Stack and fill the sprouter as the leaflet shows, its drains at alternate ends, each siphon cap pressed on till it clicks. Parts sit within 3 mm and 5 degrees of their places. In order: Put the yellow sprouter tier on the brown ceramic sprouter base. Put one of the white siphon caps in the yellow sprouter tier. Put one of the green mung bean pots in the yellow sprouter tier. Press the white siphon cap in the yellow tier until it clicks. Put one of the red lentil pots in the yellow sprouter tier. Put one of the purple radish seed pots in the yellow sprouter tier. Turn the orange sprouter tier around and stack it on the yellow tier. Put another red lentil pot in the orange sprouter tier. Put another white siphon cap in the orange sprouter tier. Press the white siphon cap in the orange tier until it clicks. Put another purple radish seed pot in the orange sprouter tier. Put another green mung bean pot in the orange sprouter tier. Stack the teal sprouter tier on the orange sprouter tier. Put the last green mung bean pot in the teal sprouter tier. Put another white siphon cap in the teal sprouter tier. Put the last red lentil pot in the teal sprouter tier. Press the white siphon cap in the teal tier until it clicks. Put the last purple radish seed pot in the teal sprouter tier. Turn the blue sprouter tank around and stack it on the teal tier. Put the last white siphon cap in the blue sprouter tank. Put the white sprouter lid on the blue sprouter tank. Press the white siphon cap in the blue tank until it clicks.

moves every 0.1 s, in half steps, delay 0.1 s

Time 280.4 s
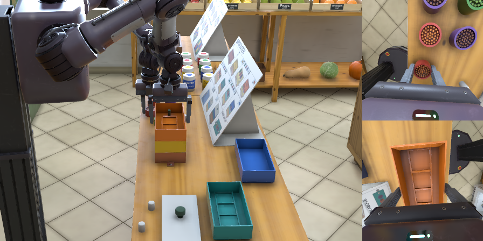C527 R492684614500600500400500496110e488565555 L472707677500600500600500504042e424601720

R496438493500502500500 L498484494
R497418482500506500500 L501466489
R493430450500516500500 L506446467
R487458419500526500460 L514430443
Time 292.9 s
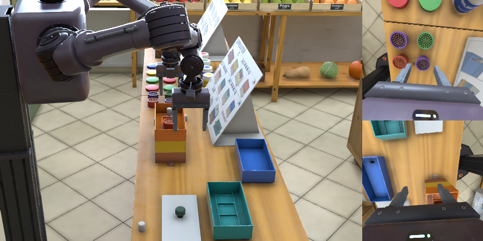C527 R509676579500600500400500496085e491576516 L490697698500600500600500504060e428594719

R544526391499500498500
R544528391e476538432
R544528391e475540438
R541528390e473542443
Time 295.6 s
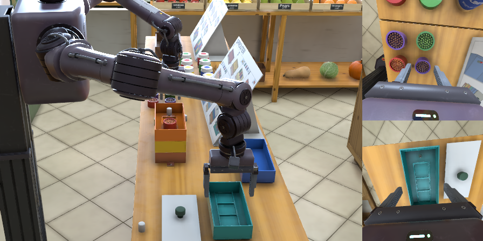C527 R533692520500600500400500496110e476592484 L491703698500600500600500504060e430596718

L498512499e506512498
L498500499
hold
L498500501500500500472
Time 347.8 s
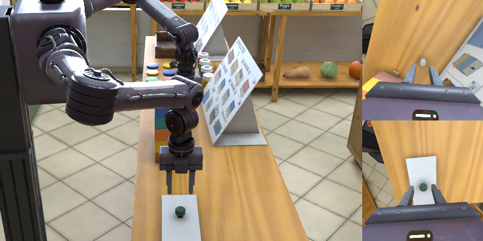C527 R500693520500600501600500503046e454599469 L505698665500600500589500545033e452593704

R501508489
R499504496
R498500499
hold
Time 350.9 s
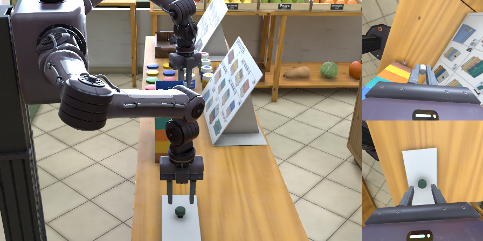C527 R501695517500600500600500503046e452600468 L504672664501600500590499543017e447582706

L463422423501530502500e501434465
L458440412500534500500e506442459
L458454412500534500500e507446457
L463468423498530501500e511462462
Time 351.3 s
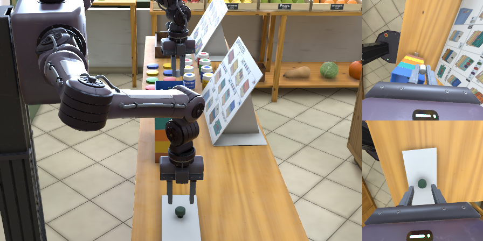C527 R501695517500600500600500503046e452600468 L497656647501600501598499522017e446567699

L469482438498524501500
L480492462498514501500
L489498480498508501500
L493498489
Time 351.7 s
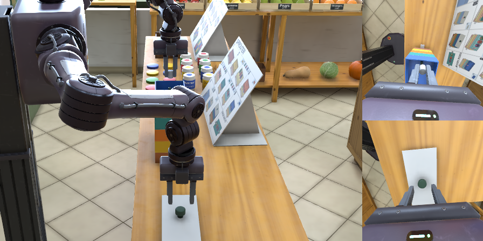C527 R501695517500600500600500503046e452600468 L491652635500600500600500506017e448561692

L494498493500502500500
hold
hold
hold
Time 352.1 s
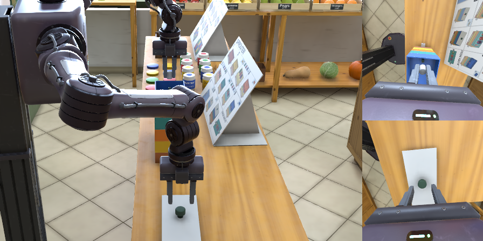C527 R501695517500600500600500503046e452600468 L491652633500600500600500505017e448561692

hold
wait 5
R496518501 L497512505
R496538501e516508504 L497526505
R496544501e518512506 L499534504
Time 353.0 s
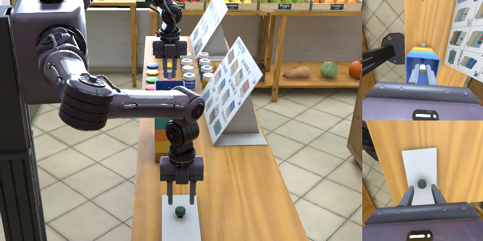C527 R501697517500600500600500503046e453600468 L491653634500600500600500505017e448562692

R499536502500500500470e516508506 L499534502
R499520502e511502503 L497528503
Re504500501 L497524503
L496520501
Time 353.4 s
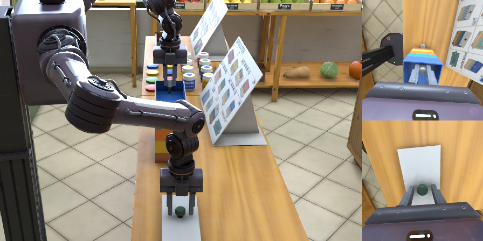C527 R501705517500600500600500503046e455602470 L491660634500600500600500505017e451565692

L496518501500502500510
hold
hold
hold
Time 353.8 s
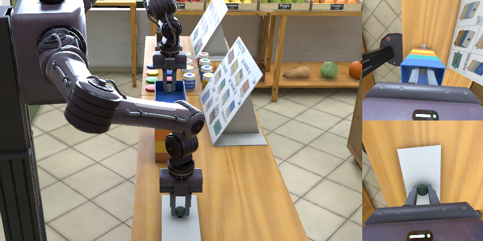C527 R501705517500600500600500503026e455602469 L491664634500600500600500504018e452567692

R498496501 L498500501
R497482505
R497464511 L499496502
R496440532 L497474503
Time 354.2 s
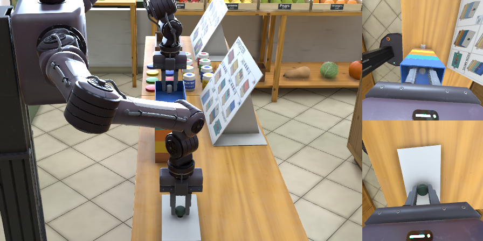C527 R501704517500600500600500503026e455602469 L491664634500600500600500504027e452567692

R496422555 L494456502
R495410567 L480466501
R496406571 L467490500
R497404573e550446534 L475508500
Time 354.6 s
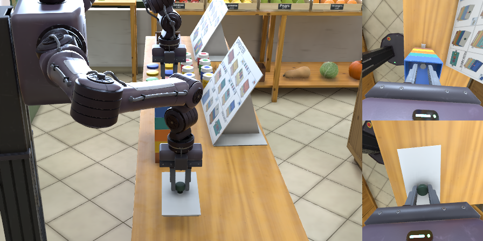C527 R500688527500600500600500503026e458599471 L489658634500600500600500504027e449564693

R497404573e548420541 L490518501
R498404571e540404549 L496520501
R496406571e529398556 L498514501
R497410575e521398565 L496514501
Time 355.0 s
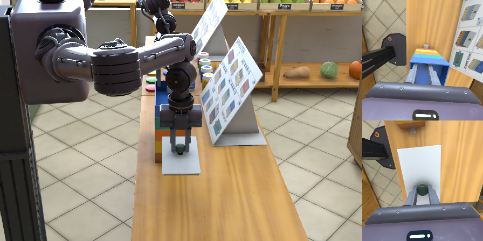C527 R500667543500600500600500503026e467583479 L487660634500600500600500504026e450565694

R499416581e520412569 L496510501
R500428593e519418580 L497488503
R498440602e520428590 L496464509
R496454609500498500500e527450594 L496442530
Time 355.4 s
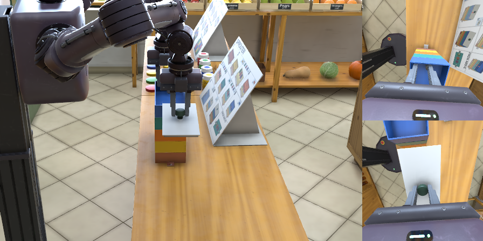C527 R500649561500600500600500503026e471563494 L487660634500600500600500504027e449565694

R493470614e534468598 L489438559500498500540
R492486618e538480604 L486462587500500500540
R494496619e534490607 L486490605500500500540
R499500620e527496609 L488506613500500500540
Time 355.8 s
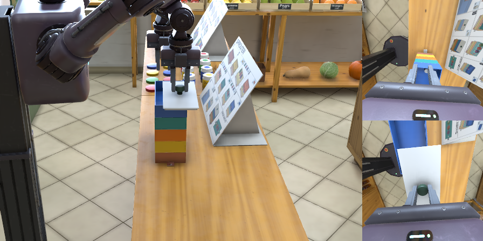C527 R499642585500600499600500504026e478554516 L485649646500600500600500504027e438562701

R500500616e518500607 L488508611500500500540
R498504600 L489506598502500499540
R494508580 L488502580502500499540e459520523
R497514542 L492500554502500501540
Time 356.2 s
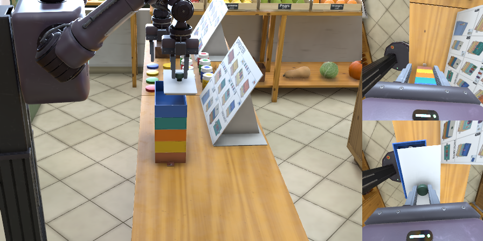C527 R499643611500600499600501504026e482554540 L483650670500600499600500504064e423569713

R498518509 L496500530502500501540
R500514494 L498500509502500499529
R500508494
L498498499
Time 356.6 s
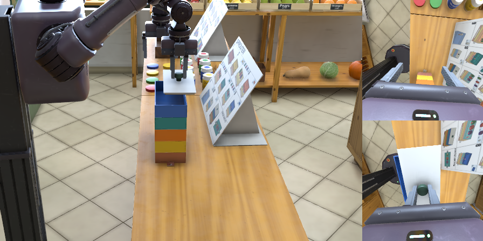C527 R499646617500600500600500504026e483556545 L482651679500600500600500504109e419571715

R498500499
hold
hold
hold
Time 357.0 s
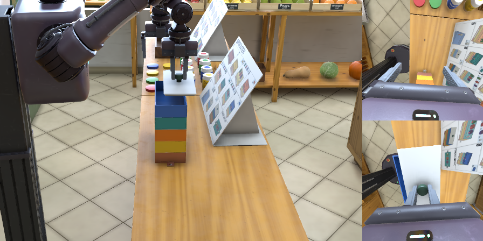C527 R499647617500600500600500504026e483556545 L482651679500600500600500504110e418572715

hold
R498498494 L498498494
R498498492 L500496494
hold
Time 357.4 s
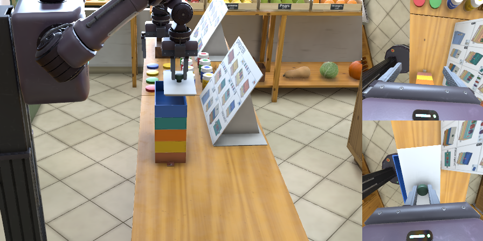C527 R499647616500600500600500504026e483556545 L482651679500600500600500504110e419571715

L499498496
hold
hold
R486502493 L497498497
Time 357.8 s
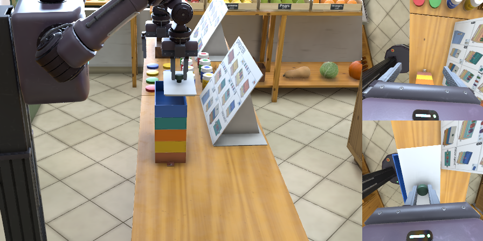C527 R499647616500600500600500504026e483556545 L482651678500600500600500504110e419571715

R472506489
R465514486
R465522486
R479526491
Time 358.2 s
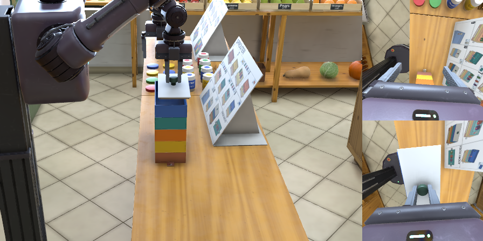C527 R493650614500600500600500504026e485557542 L482650678500600500600500504110e419571715

R493522496
R498516499
R497512497500500500516
R497506497e499498504
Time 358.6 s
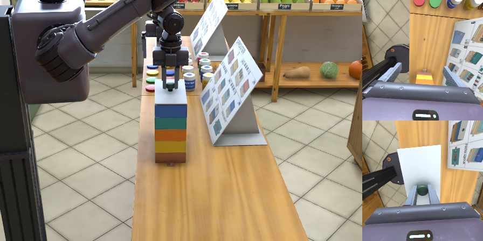C527 R492654614500600500600500504026e486559543 L482651678500600500600500504110e419571715

hold
hold
hold
R499500498
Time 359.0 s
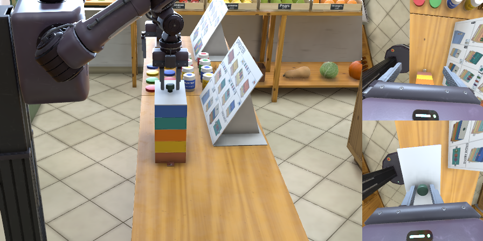C527 R492655614500600500600500504042e486559543 L482651678500600500600500504110e419571715

R499498498
R497484497
R498468492
R503458466
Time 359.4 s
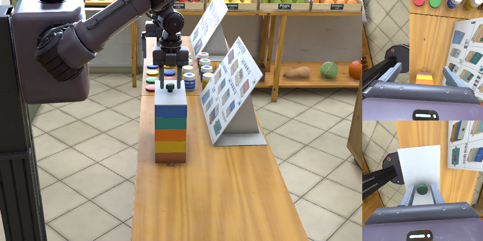C527 R492653614500600500600500504042e485558543 L482651678500600500600500504110e419571715

R512456435
R517464407
R519476392500500500540e477492405
R520482387500500500540e471496404
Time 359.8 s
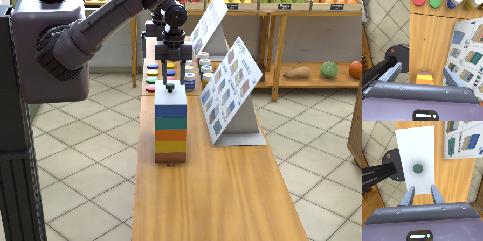C527 R495644598500600500600500504042e482555529 L482651678500600500600500504110e419571715

R519482392500500500540e468502409
R516484403498500501540e469506421
R513486418498500501540e471508439
R509490442498500501540e477502461
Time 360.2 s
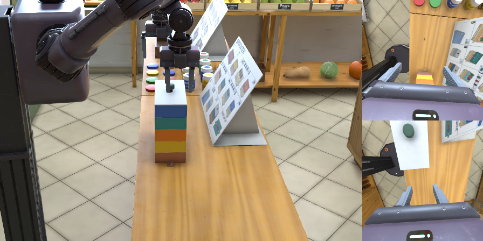C527 R499641576500600500600500504061e475555508 L482651678500600500600500504110e419571715

R505494464500500500540e483494482
R500498484499500498528e493496496
Re501498504
R498498501
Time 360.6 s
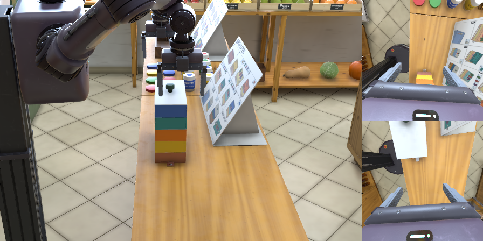C527 R501640569500600500600500504110e471555502 L482651678500600500600500504110e419571715

hold
hold
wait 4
R498498501
hold
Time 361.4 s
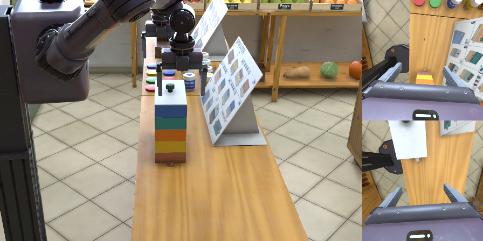C527 R501640570500600500600500504110e471555502 L482651678500600500600500504110e419571715

hold
hold
hold
hold
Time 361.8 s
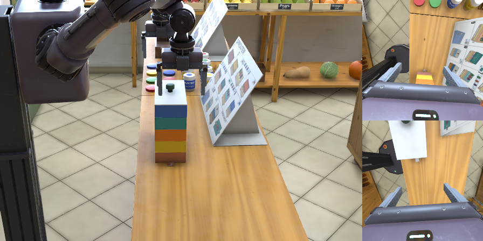C527 R501640570500600500600500504110e471555502 L482651678500600500600500504110e419571715

hold
hold
hold
hold
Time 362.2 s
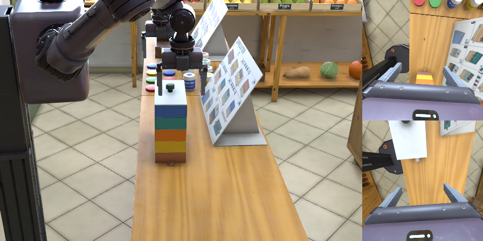C527 R501640570500600500600500504110e471555502 L482651678500600500600500504110e419571715

done
